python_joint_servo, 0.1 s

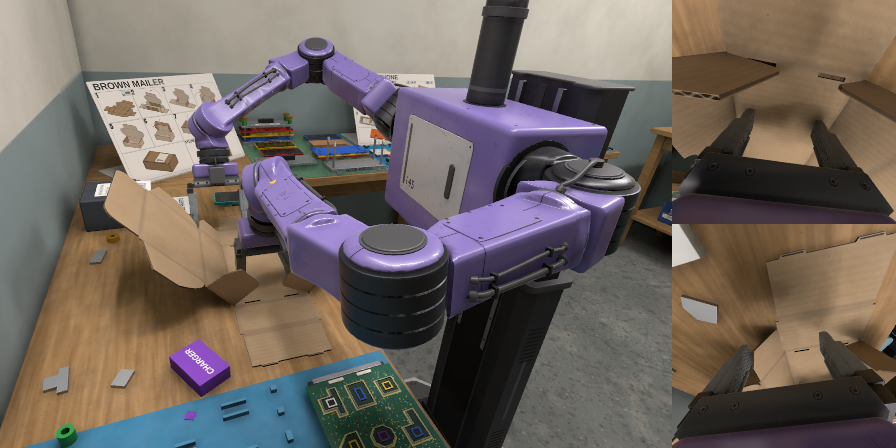R joints 133 60 32 107 -35 -68 -50, 474 -265 43, -1 36 -93, -100 -4 0, 94. L joints 86 19 85 105 -71 -81 21, 406 -75 18, 1 -28 -96, 100 3 0, 80. Torso joints 655. Base. Camera 503 572 455, -31 -84 -45, -95 31 6
right.servo_j([2.319, 1.046, 0.565, 1.868, -0.616, -1.181, -0.870])
right.gripper.move(0.094)
left.servo_j([1.510, 0.329, 1.481, 1.827, -1.240, -1.416, 0.370])
left.gripper.move(0.080)
torso.move(0.655)
base.move(0.000, 0.000, 0.000)

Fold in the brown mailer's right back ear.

right.servo_j([2.524, 1.128, 0.448, 2.099, -0.772, -1.236, -0.650])
right.gripper.move(0.091)
left.servo_j([1.492, 0.325, 1.470, 1.814, -1.263, -1.403, 0.360])
base.move(0.000, 0.000, -0.001)
